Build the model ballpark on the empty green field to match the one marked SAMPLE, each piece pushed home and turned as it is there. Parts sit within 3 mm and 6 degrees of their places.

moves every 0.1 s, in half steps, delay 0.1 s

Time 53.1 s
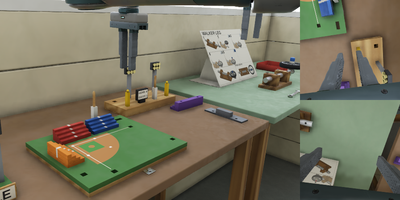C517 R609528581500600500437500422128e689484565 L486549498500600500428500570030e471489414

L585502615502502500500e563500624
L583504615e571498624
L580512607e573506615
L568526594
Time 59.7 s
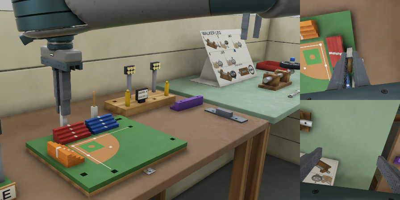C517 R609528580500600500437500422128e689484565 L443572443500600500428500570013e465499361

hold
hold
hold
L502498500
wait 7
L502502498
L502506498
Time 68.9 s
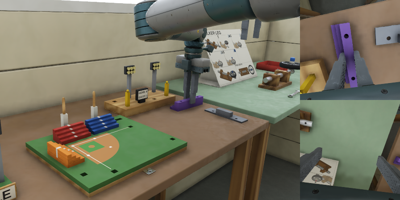C517 R609528580500600500437500422128e689484565 L541587529500600500568500426019e502508453

L496442492500494500500
L491420487500488500500
L477398477500476500500
L462386464500462500500
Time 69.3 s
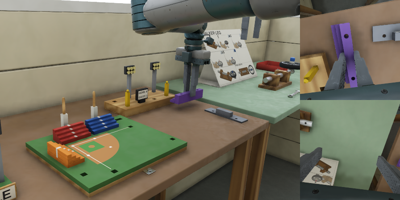C517 R609528581500600500437500422128e689484565 L540575527500600500572500431019e499501452

L445388449500444500500
L434396438500430500500
L422408429498418500500
L414420425498412500500
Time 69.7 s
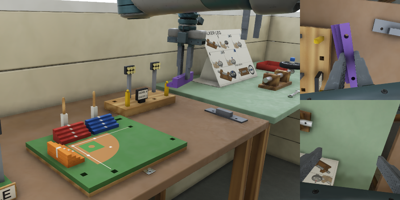C517 R609528580500600500437500422128e689484565 L529558518500600501592501461019e489492443

L411434420498410498500
L411446420500408500500
L411458418500408500500
L411466418498408500500
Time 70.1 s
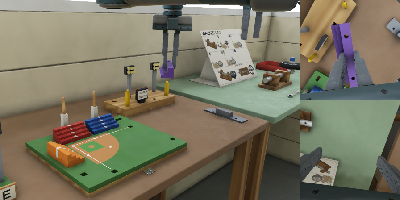C517 R609528580500600500437500422128e689484565 L514548506500600501599500513019e478488428

L411476420498408500500
L411482420498406500500
L411488420500406500500
L411492420500408500500
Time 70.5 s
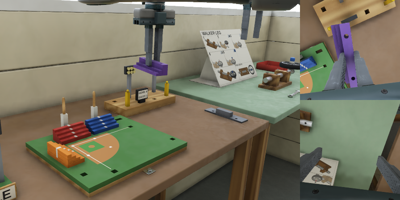C517 R609528580500600500437500422128e689484565 L499545493500600500578500562019e470486413

L411496420500408500500
L411498420500408500500
L411498420500408500500
L411498420498408500500
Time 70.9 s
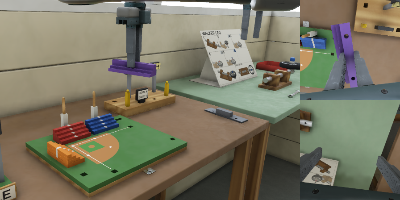C517 R609528580500600500437500422128e689484564 L484545480500600501535499594019e465487397

L411498418498408500500
L411498420498408500500
L411498420500408500500
L411500420500408500500
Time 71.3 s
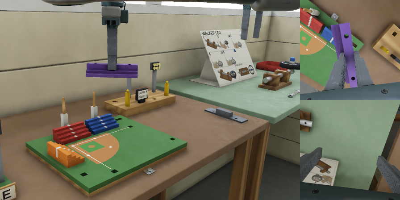C517 R609528580500600500437500422128e690484565 L469545467501600500483500598019e463487383

L413504421500410500500
L418510425500414500500
L434518440500430502500
L453526455500450502500
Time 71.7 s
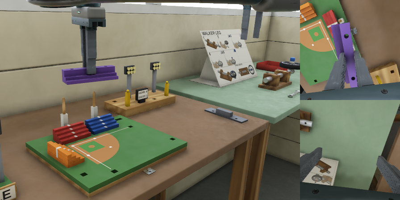C517 R609528580500600500437500422128e690484564 L455547455501600501438500578019e463488370

L473528474498472502500
L487526487498486500500
L496520494
L500514496
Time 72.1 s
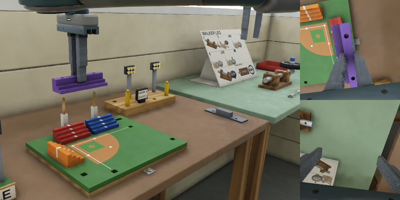C517 R609528580500600500437500422128e690484565 L452551452500600500428500570019e463490368

hold
L502502498
hold
hold
hold
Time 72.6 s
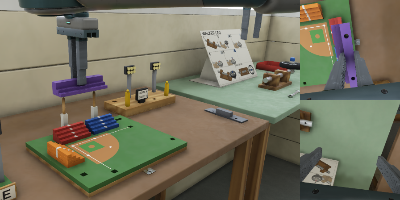C517 R609528580500600500437500422128e689484565 L452552452500600500428500570019e463491368

hold
L500502496
L500508498
L500512498
L500514498
L500514498
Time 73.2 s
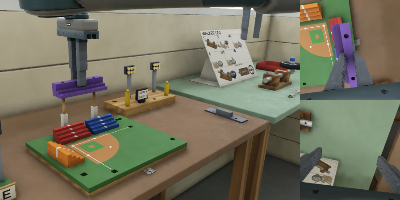C517 R609528580500600500437500422128e690484565 L452554452500600500428501570019e463492368

L500514498
L500512498
L502512498
L502512498
